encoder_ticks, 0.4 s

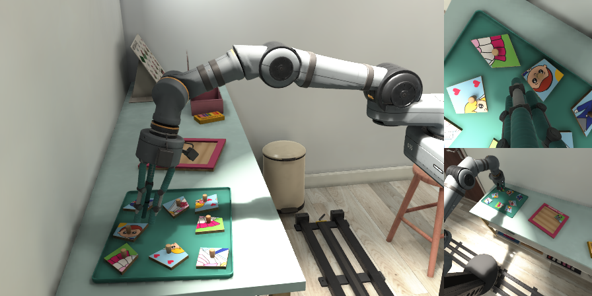R joints 15 -18 67 42 -7 62 -90, 811 27 71, 30 14 -94, 91 -34 24, 22. Torso joints 716. Base. Camera 692 965 614, -7 -92 -38, -99 9 -5
2217,1847,2814,2522,1963,2756,1029,22,716,0,0,2048

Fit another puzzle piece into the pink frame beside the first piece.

2096,1893,2852,2477,1866,2663,1520,22,716,0,0,2048
